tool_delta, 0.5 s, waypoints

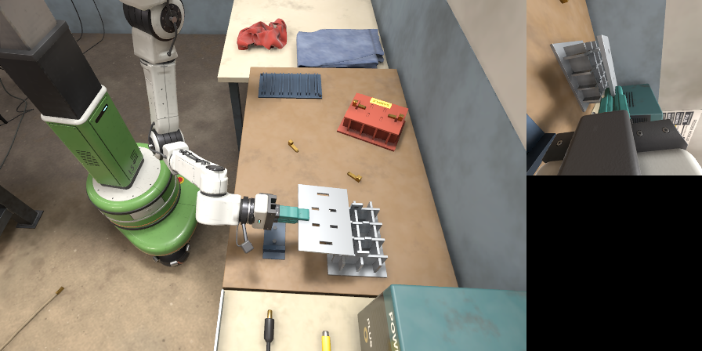R 80 691 347, 99 13 -5, 13 -99 0, 6. Base. Camera 823, -2 83 56, 100 3 0

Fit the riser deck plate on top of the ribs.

R497518587491500500494 B501500500
